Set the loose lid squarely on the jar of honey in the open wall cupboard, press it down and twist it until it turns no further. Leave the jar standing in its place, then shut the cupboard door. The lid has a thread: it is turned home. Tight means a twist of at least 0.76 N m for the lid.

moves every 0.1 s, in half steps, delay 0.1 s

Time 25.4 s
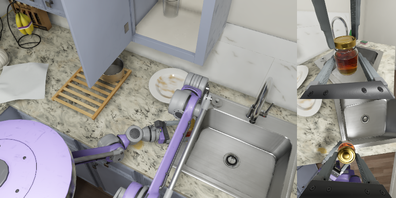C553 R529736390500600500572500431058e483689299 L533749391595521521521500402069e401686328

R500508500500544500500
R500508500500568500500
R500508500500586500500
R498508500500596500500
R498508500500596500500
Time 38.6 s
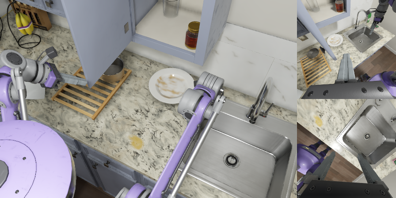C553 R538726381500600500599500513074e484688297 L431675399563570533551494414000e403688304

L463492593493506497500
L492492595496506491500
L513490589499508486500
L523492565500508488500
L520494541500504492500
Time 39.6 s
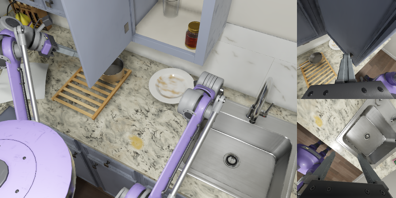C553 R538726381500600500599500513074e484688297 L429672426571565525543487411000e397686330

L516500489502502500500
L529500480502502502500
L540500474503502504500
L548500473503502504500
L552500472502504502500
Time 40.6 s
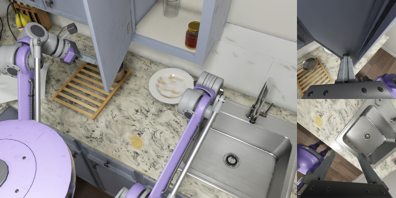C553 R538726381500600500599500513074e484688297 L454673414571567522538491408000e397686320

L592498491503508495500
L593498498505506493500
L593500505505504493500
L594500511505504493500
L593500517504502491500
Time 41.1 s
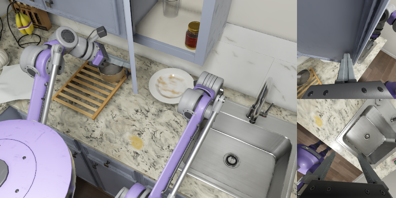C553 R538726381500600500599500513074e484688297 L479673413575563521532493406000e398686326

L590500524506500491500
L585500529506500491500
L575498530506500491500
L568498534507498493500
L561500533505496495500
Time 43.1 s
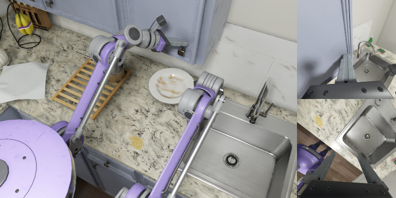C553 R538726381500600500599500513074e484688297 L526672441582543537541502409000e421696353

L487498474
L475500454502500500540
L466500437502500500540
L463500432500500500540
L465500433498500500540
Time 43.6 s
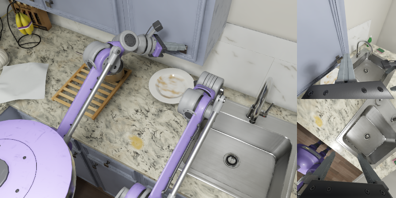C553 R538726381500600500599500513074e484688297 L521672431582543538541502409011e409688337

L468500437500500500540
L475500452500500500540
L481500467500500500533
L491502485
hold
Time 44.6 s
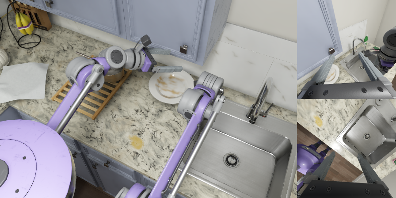C553 R538726381500600500599500513074e484688297 L514672418582542538541502409080e399686327

hold
hold
hold
hold
hold
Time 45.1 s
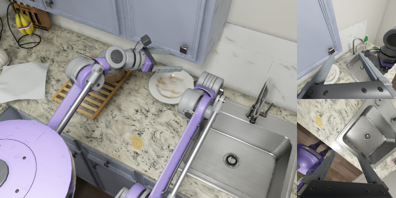C553 R538726381500600500599500513074e484688297 L514672418582542538541502409080e399686327

done
